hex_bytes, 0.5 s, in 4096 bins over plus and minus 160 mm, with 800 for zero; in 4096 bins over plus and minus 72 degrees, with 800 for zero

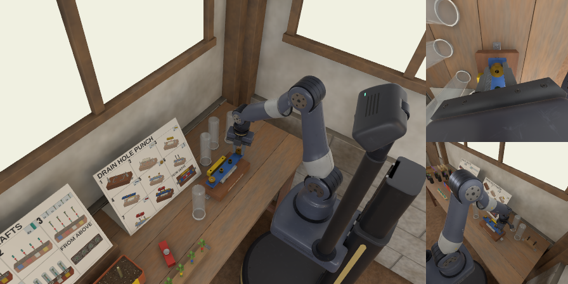R 139 1165 1047, 0 100 0, 93 0 -36, 27. Base. Camera 1267, 1 73 69, 100 -2 0

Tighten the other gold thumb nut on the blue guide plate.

8048077F97FE7FBE41CD1800800800
